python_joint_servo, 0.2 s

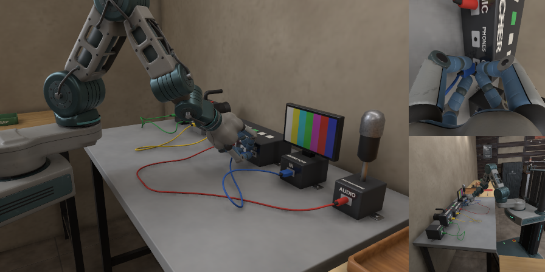R joints 12 58 28 130 -40 -11 1, 560 -351 61, 75 -23 -62, 16 -85 50, 15, tips 0 -25 157, 12 0 154, 0 9 154, -25 0 157. Torso joints 532. Base. Camera -237 -788 391, 76 57 -31, 60 -80 0
arm.servo_j([0.213, 1.017, 0.485, 2.264, -0.696, -0.190, 0.015])
arm.gripper.move(0.015)
arm.move_thumb(0.000, -0.025, 0.157)
arm.move_index(0.012, 0.000, 0.154)
arm.move_middle(0.000, 0.009, 0.154)
arm.move_ring(-0.025, 0.000, 0.157)
torso.move(0.532)
base.move(0.000, 0.000, 0.000)

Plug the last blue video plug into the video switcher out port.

arm.servo_j([0.212, 1.009, 0.491, 2.251, -0.691, -0.190, 0.025])
arm.gripper.move(0.000)
arm.move_thumb(0.000, -0.018, 0.154)
arm.move_index(0.007, 0.000, 0.152)
arm.move_middle(0.000, 0.006, 0.152)
arm.move_ring(-0.014, -0.003, 0.152)
